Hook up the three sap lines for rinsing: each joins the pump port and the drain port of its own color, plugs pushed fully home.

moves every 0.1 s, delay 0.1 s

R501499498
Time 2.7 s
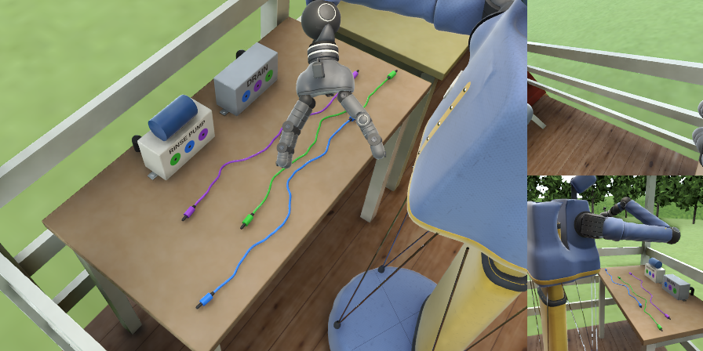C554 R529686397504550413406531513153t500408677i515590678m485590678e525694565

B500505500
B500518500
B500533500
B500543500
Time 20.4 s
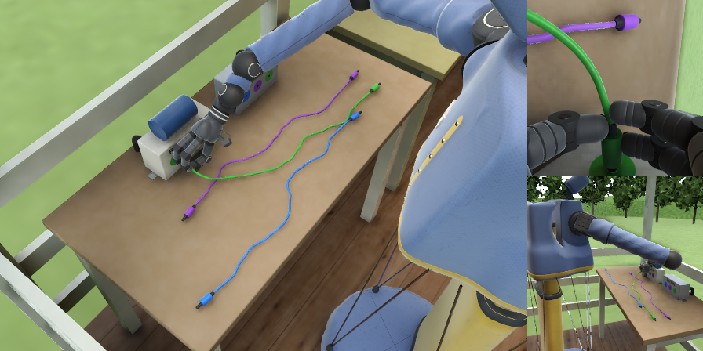C554 R438805478445562444455422457004t500483659i515504660m485515661e573723584

R497499502
R497499502
R496498502i500488493
R495498503
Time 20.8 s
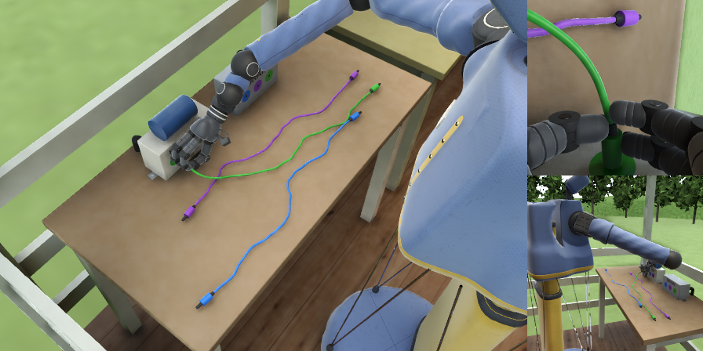C554 R437805479445562444455422457004t500484659i515504660m485515661e573723584

R495499504
R494499504
R496498503
Rt500516490
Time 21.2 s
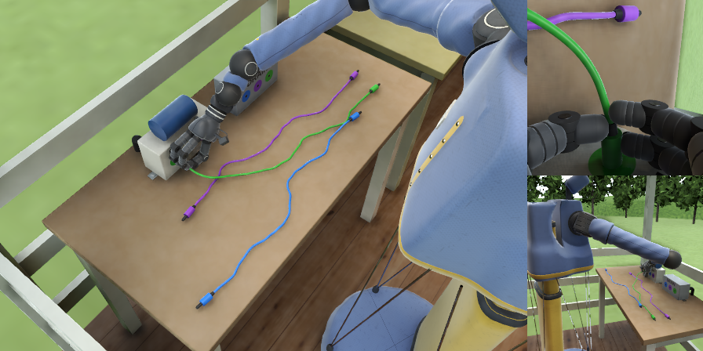C554 R436805479445562444455422457004t500483659i515504660m485515661e572723584

R499498500t500510493i500496495m500491494
R502498499t500499499i500510499m500501498
R502498498t500492499i500517500m500509499
Rt500491500i500519501m500509500
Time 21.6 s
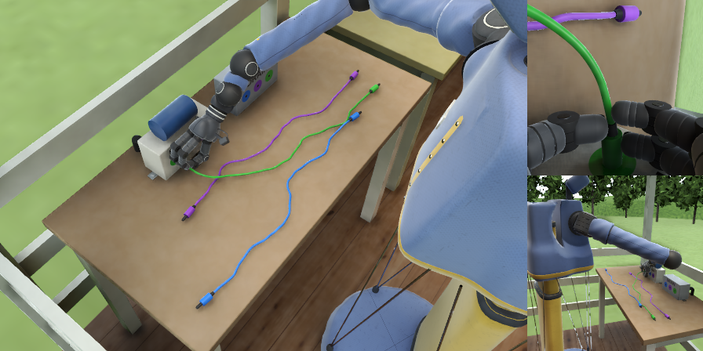C554 R437805480445562444455422457008t500482659i515508659m485516660e572723584

Rt500491500m500509500
Rt500496500m500504500
Rt500499500i500502500m500501500
R501499499
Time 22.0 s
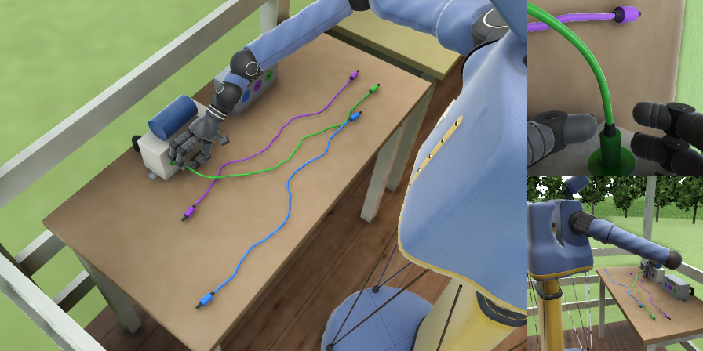C554 R437805479445562444455422457029t500473658i515525660m485525660e573723584

R501500500
R502500500
hold
hold
hold
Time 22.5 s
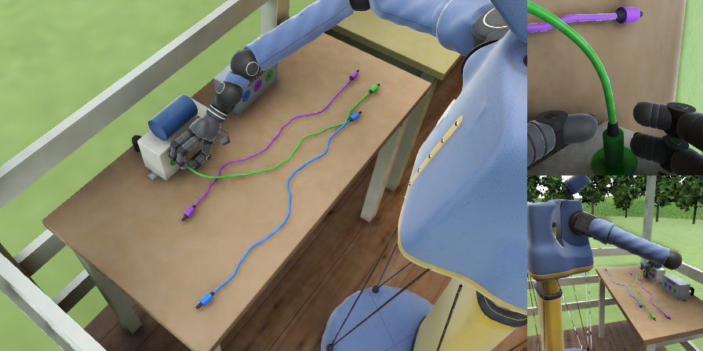C554 R437805480445562444455422457029t500474658i515524660m485525660e573723584

R505495502
R511492506
R519489512
R526488517500501499500e525488515
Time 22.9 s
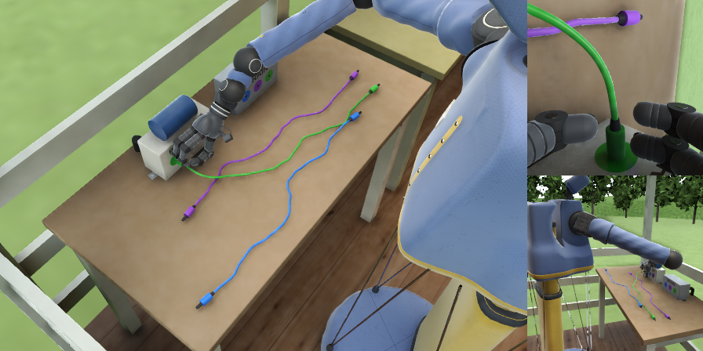C554 R440803482445563444455422457029t500474658i515524660m485525660e575722586

R534487523500503498500e533485518
R539487527501505496500e538484519
R541489528502508493500e537483517
R540490529502511491500e536483515
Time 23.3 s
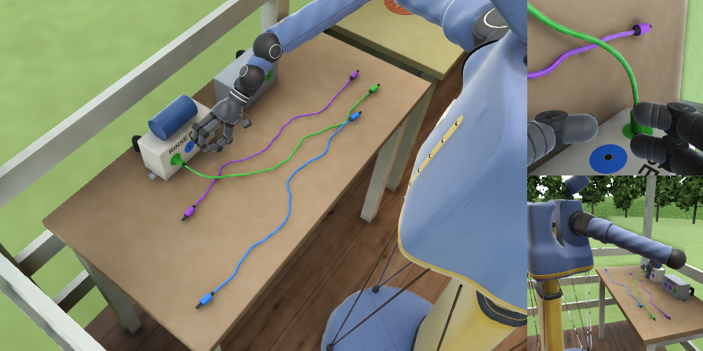C554 R456798493445566449448425459029t500474658i515524660m485525660e590716593

R540490529502512491500e536481514
R541491529502512491500e536480513
R541493530502512490500
R541495530502512490500
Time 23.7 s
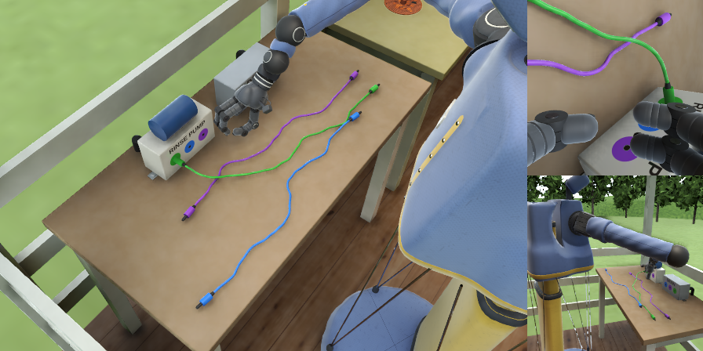C554 R474795507445574461432433469028t500474658i515524660m485525660e606708600

R541495530503512490500
R540496530503512490500
R540497530502512490500e529482505
R541499530502512490500e529482504
